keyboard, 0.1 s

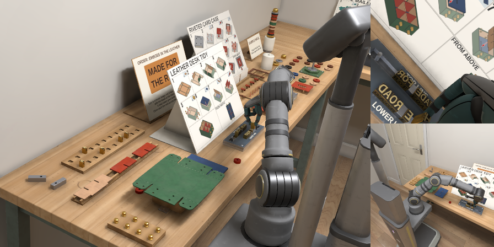R 353 831 1679, 19 98 -5, -84 19 51, 3, tips 13 29 105, 13 50 105, 5 38 53. Base. Camera 887, 6 46 89, 99 -12 0

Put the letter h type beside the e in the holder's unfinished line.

> f3 x2
